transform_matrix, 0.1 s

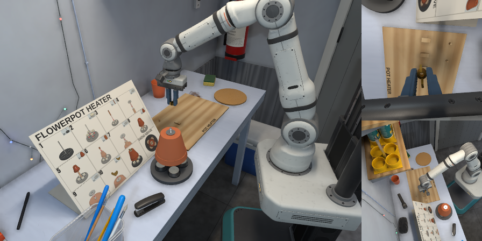R 534 -135 957, 0 -1 -100, 96 -26 1, 17. Camera 366 763 1500, 12 -81 -57, -99 -15 0
matrix: 0.264 0.965 0.004 0.534 0.965 -0.264 -0.005 -0.135 -0.004 0.005 -1.000 0.957; gripper: 0.017

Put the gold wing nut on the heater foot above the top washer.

matrix: 0.093 0.996 0.005 0.528 0.996 -0.092 -0.004 -0.096 -0.004 0.005 -1.000 0.975; gripper: 0.011
